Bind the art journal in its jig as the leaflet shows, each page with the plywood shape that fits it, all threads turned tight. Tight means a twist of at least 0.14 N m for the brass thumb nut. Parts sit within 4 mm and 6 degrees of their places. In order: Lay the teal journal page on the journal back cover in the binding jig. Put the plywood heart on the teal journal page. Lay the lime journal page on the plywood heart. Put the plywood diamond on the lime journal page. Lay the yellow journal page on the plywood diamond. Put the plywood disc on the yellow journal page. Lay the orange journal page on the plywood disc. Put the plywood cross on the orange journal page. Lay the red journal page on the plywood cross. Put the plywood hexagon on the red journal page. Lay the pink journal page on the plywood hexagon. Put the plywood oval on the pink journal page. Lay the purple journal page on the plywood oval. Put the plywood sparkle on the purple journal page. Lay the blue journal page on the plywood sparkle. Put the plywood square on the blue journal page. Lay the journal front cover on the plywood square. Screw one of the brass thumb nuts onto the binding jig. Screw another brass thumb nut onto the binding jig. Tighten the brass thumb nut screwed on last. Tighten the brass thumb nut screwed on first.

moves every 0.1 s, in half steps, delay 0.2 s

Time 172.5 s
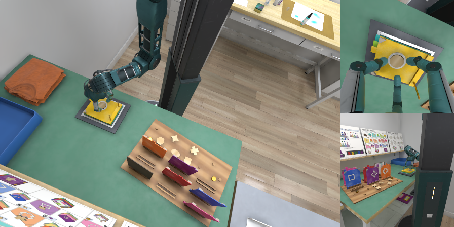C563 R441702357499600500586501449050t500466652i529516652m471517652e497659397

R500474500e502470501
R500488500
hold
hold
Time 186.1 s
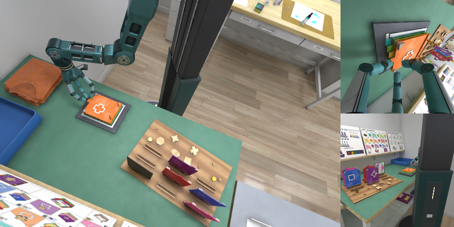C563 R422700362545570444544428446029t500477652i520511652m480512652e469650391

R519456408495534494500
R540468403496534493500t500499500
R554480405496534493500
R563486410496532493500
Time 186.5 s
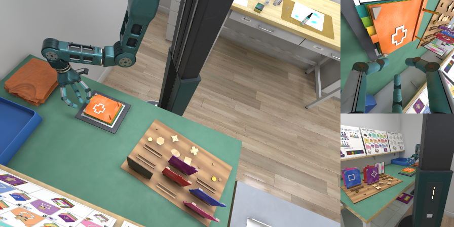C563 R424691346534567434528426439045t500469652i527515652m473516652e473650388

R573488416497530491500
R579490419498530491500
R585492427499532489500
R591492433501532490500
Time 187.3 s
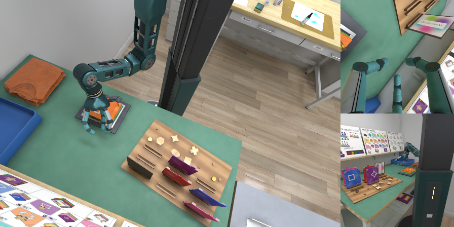C563 R456687314509566426490426433046t500469652i527515652m473516652e493653393

R611514492512526487500
R611516498515526486500
R613516501517524484500
R613516501519524485500
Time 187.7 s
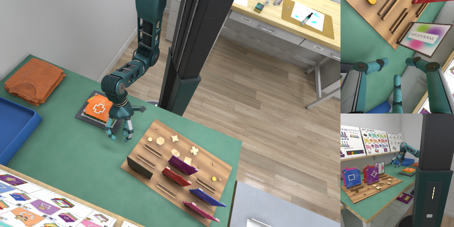C563 R478690310500572431470434431046t500469652i527515652m473516652e495653398

R613514501521524485500
R614512497521524485500
R613512492523524486500
R614510490525524487500
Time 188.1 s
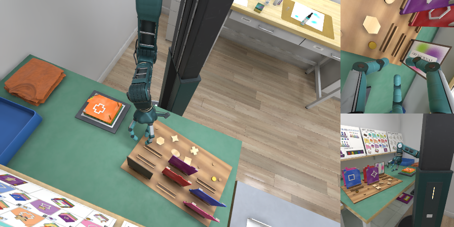C563 R502693311495581442452447430046t500469652i527515652m473516652e494653395

R613510486525524487500
R613510484527524487500
R610512483527524487500
R605514484529522488500
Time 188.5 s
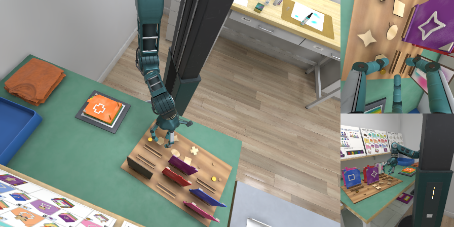C563 R525695309493590457436463433046t500469652i527515652m473516652e499652381

R598520481529522488500
R592522480529524488500
R581526481529526488500
R573526480528524490500
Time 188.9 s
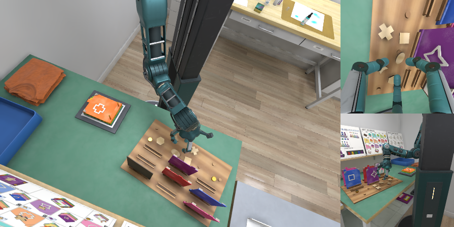C563 R546699307494597478423482439046t500469652i527515652m473516652e508647366

R555522483523520492500
R539516487517516493500
R521510494510512495500
R509506497505506497500
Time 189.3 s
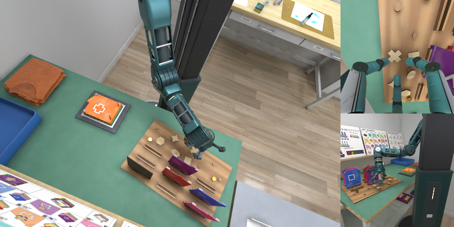C563 R560704304497600497413496450046t500469652i527515652m473516652e515640355

hold
hold
hold
hold
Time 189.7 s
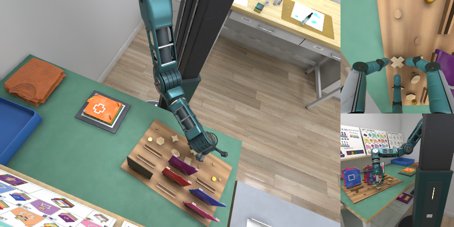C563 R562705303499600500411499454046t500469652i527515652m473516652e516639353

hold
R500518500
R500534500499500498500t500503500i498499500m502499500
R500536500t500505500i496498500m504498500
R498526499t500505500
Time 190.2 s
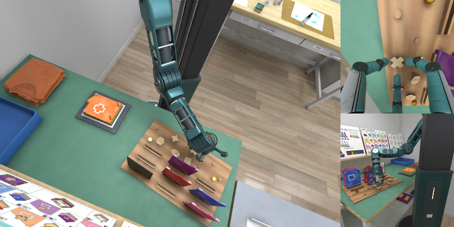C563 R562708303499600500411500454046t500469652i527515652m473516652e516639353

R498514499t500505500i496498500m504498500
Rt500505500i496498500m504498500
Rt500505500i496498500m504498500
R500500500t500500499i496498500m499500500
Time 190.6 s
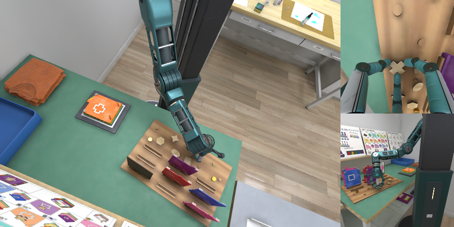C563 R562712303500600500411500454035t500476652i523513652m477513652e516639352

Rt500502499i499499499m502499499
Rt500505498i495497497m506496497
Rt500506498i494496497m508496497
hold
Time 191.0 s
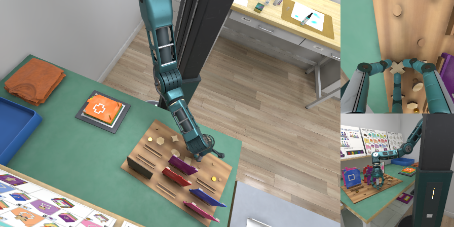C563 R562712303500600500411500454031t500478652i520512652m478513652e516639352

Rt500503499m507496498
Rt500503499i494497498m508496497
Rt500503499i493496497m509495496
Rt500504499i492495497m510494496
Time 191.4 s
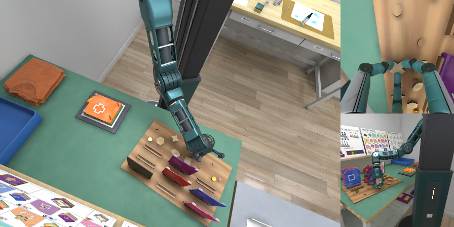C563 R562712303501600500411500454025t500482650i518511651m480512652e516639352

hold
R500502500t500504498
R500496500i492495496
R500490500
R502484501
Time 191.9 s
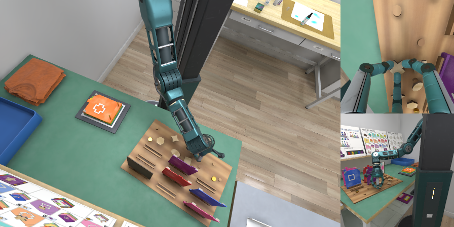C563 R562712303500600500411500454025t500482651i518510651m480512652e516639352

R500484500
R499490502
hold
hold
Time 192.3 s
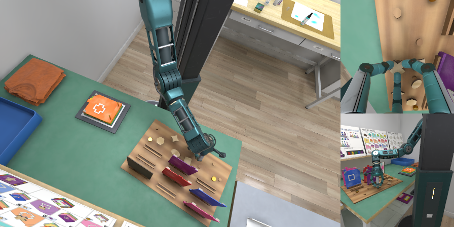C563 R562709303500600500411500454025t500482650i518510651m480512652e516639353

hold
R498486501499498502500
R494472505496494501500
R484472510489484503500
R473480513483474507500
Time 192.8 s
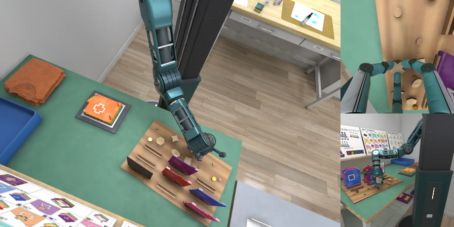C563 R561707303500600499412499453025t500482650i518510651m480512652e515640354

R464484516480468511500
R459486517480468511500m510494495
R454488520480468511500
R452492521480468511500
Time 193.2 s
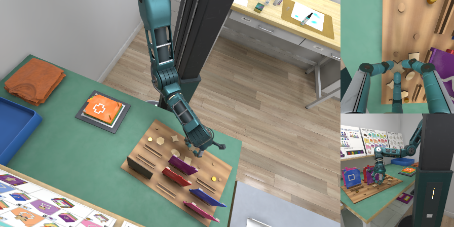C563 R555703306496599486422489438025t500482650i518510651m480512652e512645362

R447494524478468510500
R441498524478468510500
R438500527480468511500
R436502527480468511500
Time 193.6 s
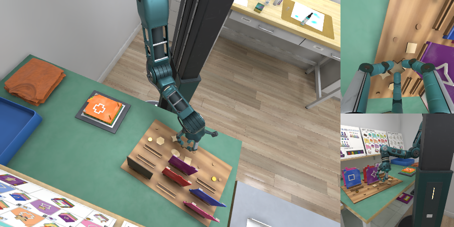C563 R545701310495595470439473425025t500482650i518510651m480512652e505650373

R433502528482466511500
R433502528482466511500
R431502529484466512500
R429502529483466514500
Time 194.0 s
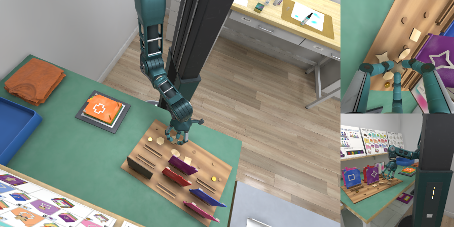C563 R532701315497590457461459417025t500482650i518510651m480512652e497653386

R429500529485466514500
R429498529488464513500
R426496530490464514500
R426494532492464514500
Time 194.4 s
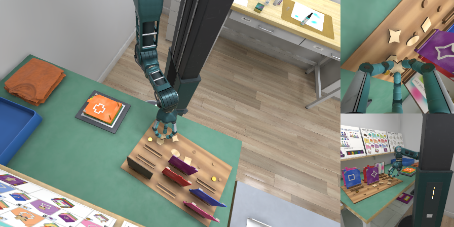C563 R517701321502585447486447416025t500482650i518510651m480512652e492653400

R426492532495464515500
R426490532497464516500
R426486532499464516500
R428482532501464517500
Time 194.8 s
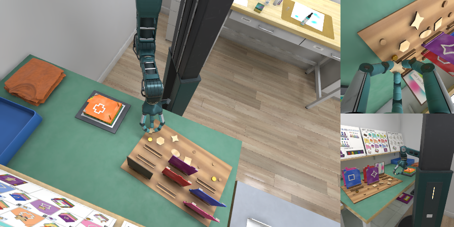C563 R502699328509582444513443419025t500482650i518510651m480512652e493651411

R428478532503464518500
R428476532505464518500
R428474532507464519500
R428474531509466517500
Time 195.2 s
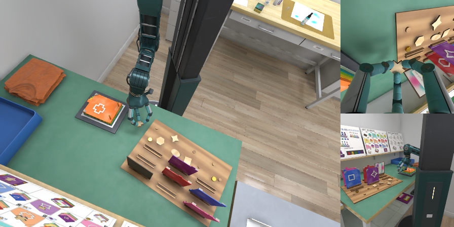C563 R487695335514584448540447425025t500482650i518510651m480512652e499650415

R429476529511466518500
R429478527513466519500
R430480525514466517500
R430484523514466517500
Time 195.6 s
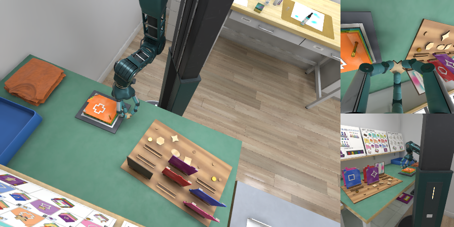C563 R472690342516589458564458435025t500482650i518510651m480512652e503651411

R433492522516466517500
R437500521516466515500
R440508518516466515500
R443516516518468516500
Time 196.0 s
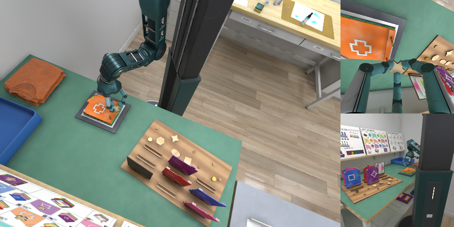C563 R458688348514595471582472449025t500482650i518510651m480512652e501652404

R448524514518468516500
R453532511518468516500
R458540508518468516500
R461542505516468515500
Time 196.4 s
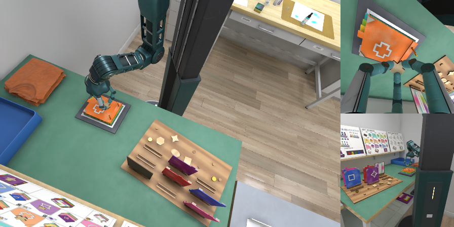C563 R447692352510599486594486468025t500482650i518510651m480512652e499653400

R470540503513472512500
R479532502512478510500
R489520501507486506500
R496510501503494503500
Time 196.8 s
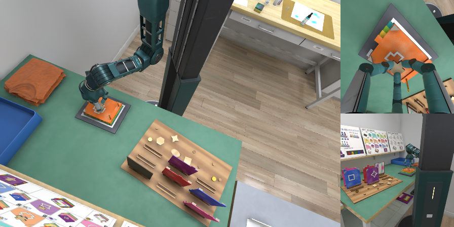C563 R439700353502600499599498488025t500482650i518510651m480512652e499653400

hold
hold
R500500500
hold
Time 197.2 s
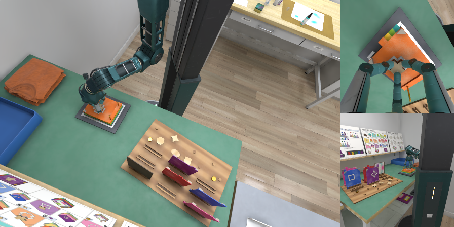C563 R438703353500600502600500492025t500482650i518510651m480512652e499653400

hold
R500504500494502498500
R500508500489502497500
R499508502490502497500
R500506500
R500506500
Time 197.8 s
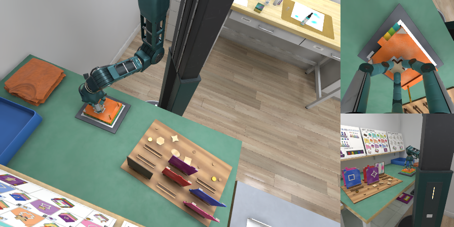C563 R438704353502600496600498491025t500482650i518510651m480512652e500653401

R500506500
R500504500
hold
Rt500500499i496498498m506497497
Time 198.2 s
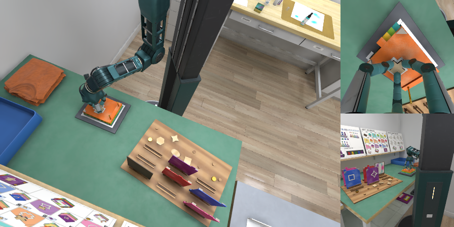C563 R438705353502600496600498491025t500482650i518510651m480512652e500653401

Rt500492501i504502500m498501499
Rt500486502i509505501m493504500
Rt500487502i510506501m491505501
Ri507504501
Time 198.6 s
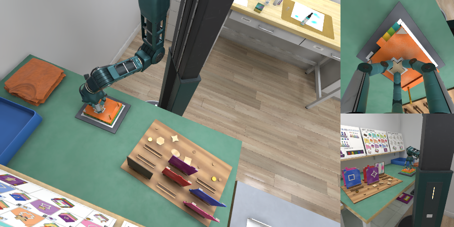C563 R438705353502600496600498491034t500475651i521512651m478513651e500653401

Rm497502501
hold
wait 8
R500482500t500505500i495497500m505497500
R503462497498498499500t500510500i491495500
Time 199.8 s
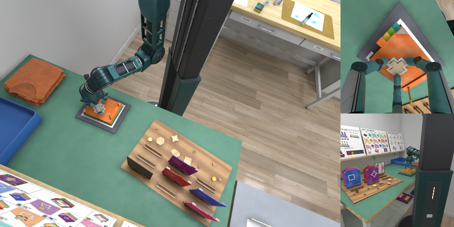C563 R438705353502600496600498491049t500467652i528516652m471516653e500653401

R513446485494492498500t500505500i496498500m505497500
R525442472492484498500t500505500i496497500m505497500
R543440454490476497500t500501499i498499499m502499499
R557440442487472496500t500505499i494496498m506497498
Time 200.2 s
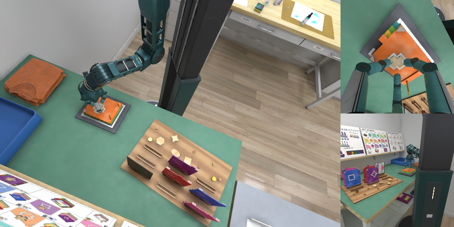C563 R440697351503600494600497494035t500475652i522513652m477514653e500653401

R568448433487472494500t500501500i499500500m502499499
R575460431488472492500t500503499i496498498m505497498
R580470428490474493500t500499501i501501501m500500501
R582476431489474495500t500501500i498499500m501499500
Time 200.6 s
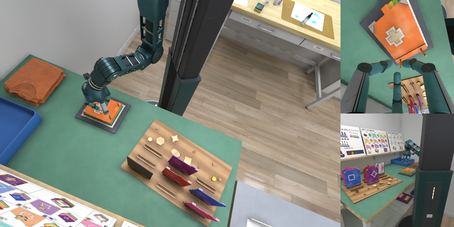C563 R452685339507599487599495514027t500478652i518511651m481511651e497653400

R582478429489474495500t500504498i495497498m505497498
R582480429490474493500t500499501i501501501m499501501
R582480429490474493500t500498501
R582482429490476493500
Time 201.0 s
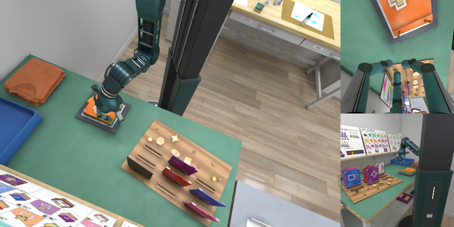C563 R469680324513597481594494533020t500481651i515509650m484509651e494653396

R583482427489476495500
R585482427489476495500
R584482429489474495500
R583484431491474495500
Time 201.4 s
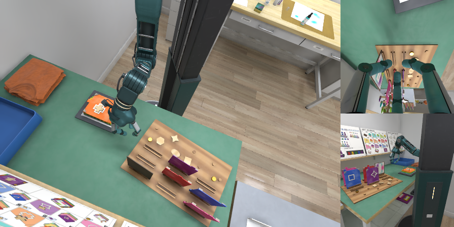C563 R486676309520595478587494549028t500478652i519511652m481511653e494653386

R583484431491474495500
R582482429490476493500
R582482429490476493500
R582484429489474495500
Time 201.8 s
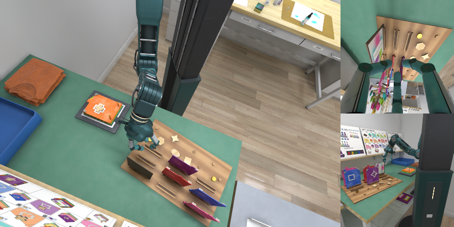C563 R504673294527593476576495565028t500478652i519511652m481511653e496651375

R581490432489472495500
R577496438489472495500
R559502451491476495500
R538506465490482497500
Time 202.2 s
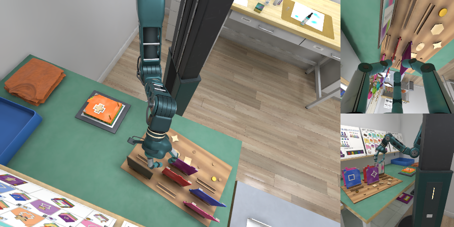C563 R521670280535590476562497578028t500478652i519511652m481511653e500647364

R520506483494488498500
R509502492
hold
R500500500498500499500
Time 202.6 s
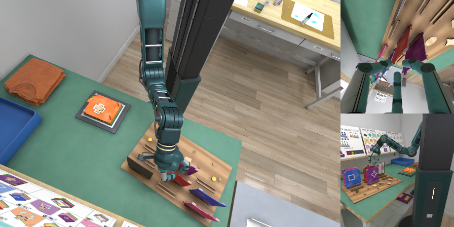C563 R529671274539589476552500585028t500478652i519511652m481511653e502646361

hold
hold
hold
R500514500
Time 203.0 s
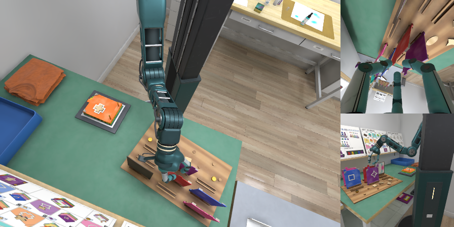C563 R529671273540588476552500585028t500478652i519511652m481511653e501646361

R500530500
R499542502
R499544502t500502500i498499500m503498500
R498542499t500505500i496497500m505497500
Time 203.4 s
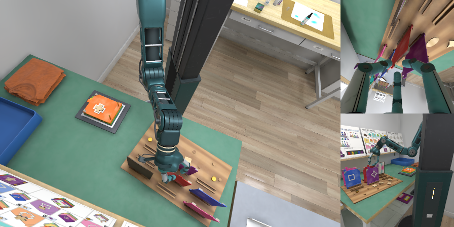C563 R529676273540588476552500585028t500478652i519511652m481511653e501647363

R499532498
R499518498t500505500i495497500m505497500
Rt500505500i495497500m505497500
Rt500505500i495497500m505497500
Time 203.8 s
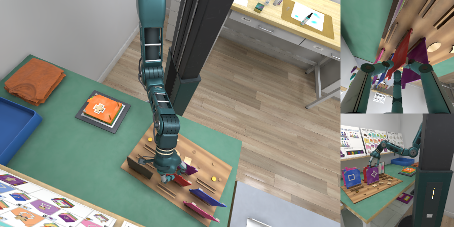C563 R529683273540588476552500585017t500483652i515509653m486508653e501648365

Rt500505500i495497500m505497500
Rt500505500i495497500m505497500
Rt500505500i495497499m505497499
Rt500501500i498499499m502499499
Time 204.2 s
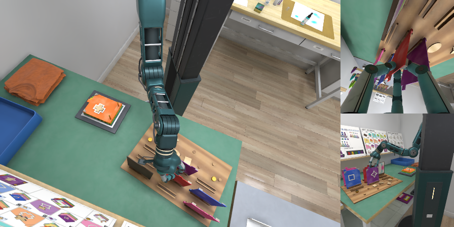C563 R529683273540588475552500585005t500489653i509505653m491505653e501648365

Rt500511494i487492491m514492491
Rt500520487i475486481m525485480
Rt500527481i469482472m531482471
Ri471483474m530483473
R500498500
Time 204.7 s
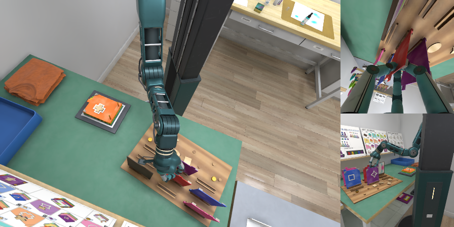C563 R529683273540588476552500585000t500491652i506503651m494503651e501648365

R500490500
R500482500
R500478500
R500478500
R500486500
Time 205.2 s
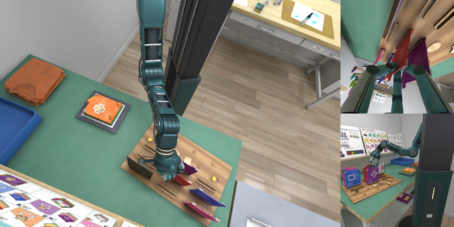C563 R529681273540588475552500585000t500491652i506503651m495503651e501647364

hold
hold
hold
R498484501
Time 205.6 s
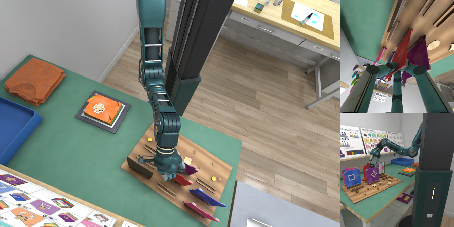C563 R529678273540588475552500585000t500491652i506503651m495503651e501647364

R493472504501502496500
R474470511505508485500
R454480520508512475500
R435484528511516470500
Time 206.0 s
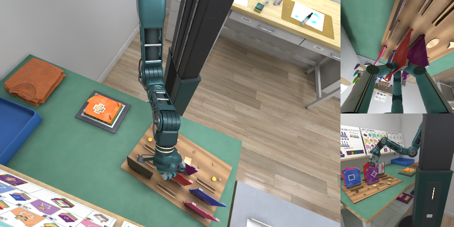C563 R527674274543587476554497584000t500491652i506503651m495503651e500647363

R423486535512518468500
R411490544512518466500
R407494551512518466500
R407498558514518467500
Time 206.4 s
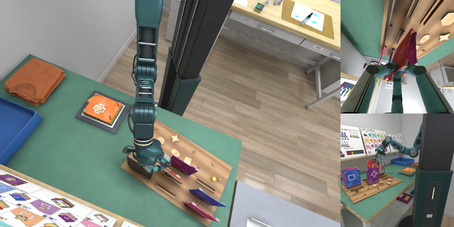C563 R512671281559577476561478576000t500491652i505503651m495503651e492649369

R408502562514518467500i472482475m529482474
R411506565514518467500
R413508568512518466500i472482475m529482474
R417512569514518467500i472482475m529482474
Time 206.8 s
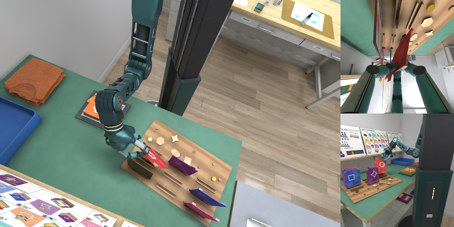C563 R493671294572563473562456564000t500491652i505503651m495503651e486651377

R417514569514518469500i472482475m529482474
R418516571514518469500i472482475m529482474
R417516573514518469500i472482475m529482474
R417518575514518467500i472482475m529481474
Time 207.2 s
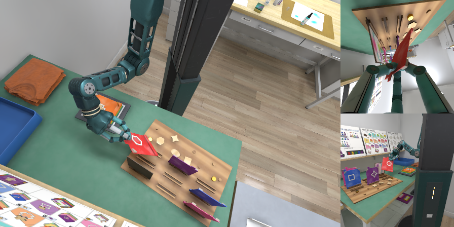C563 R476673308582548468557436551000t500491652i505503651m495503651e483652382

R419520576514520469500i472482475m529481474
R421522574512520468500i472482475m529481474
R423522575512520468500i472482475m529481474
R425522576514520469500i472482475m529481474
